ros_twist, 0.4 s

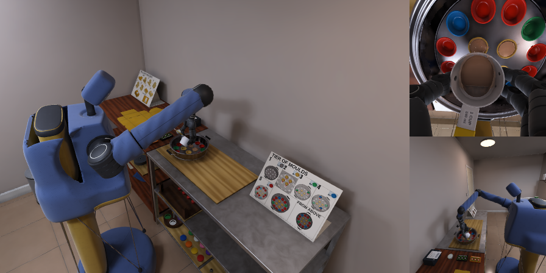R 652 207 99, -22 -6 -97, 23 -97 0, 71, tips 0 -49 177, 15 45 178, -15 43 178. Base. Camera 60 -1252 1093, 39 76 -52, 90 -44 2

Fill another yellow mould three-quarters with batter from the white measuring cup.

twist: {linear: {x: -0.063, y: -0.015, z: 0.001}, angular: {x: 0.03, y: -0.14, z: 0.00}}
gripper: {position: 0.056}
thumb: {thumb_x: 0.000, thumb_y: 0.000, thumb_z: 0.000}
index: {index_x: 0.000, index_y: 0.000, index_z: 0.000}
middle: {middle_x: 0.000, middle_y: 0.000, middle_z: 0.000}
cmd_vel: {linear: {x: 0.000, y: 0.000}, angular: {z: 0.000}}
